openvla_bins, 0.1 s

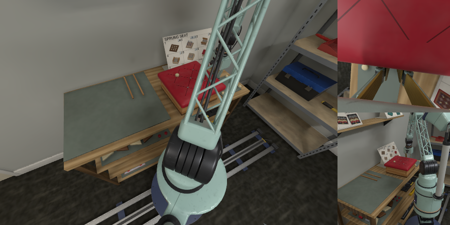R 326 -221 968, 0 59 81, -48 -71 51, 25. Base. Head -58 54. Camera 687, 0 -59 -81

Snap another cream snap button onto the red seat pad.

130 125 127 128 128 128 28 128 128 128 128 128
